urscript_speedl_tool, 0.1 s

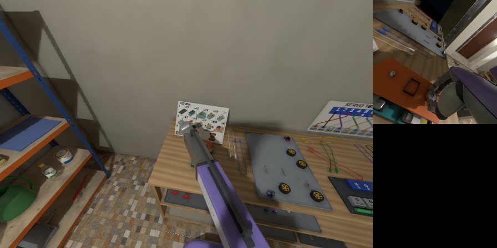R 103 765 582, 0 100 1, 87 0 -50, 18, tips 15 31 121, 24 65 123, 5 64 123, -8 28 65, -17 31 57. Base. Camera 1679, 0 65 76, 100 0 0

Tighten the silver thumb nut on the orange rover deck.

speedl(in_tool([0.000, 0.000, 0.000, 0.00, 0.00, 0.00]), a=5)
rq_move(246)
set_thumb([0.000, 0.000, 0.000])
set_index([0.000, 0.000, 0.000])
set_middle([0.000, 0.000, 0.000])
set_ring([0.000, 0.000, 0.000])
set_little([0.000, 0.000, 0.000])
set_base([0.000, 0.000, 0.00])
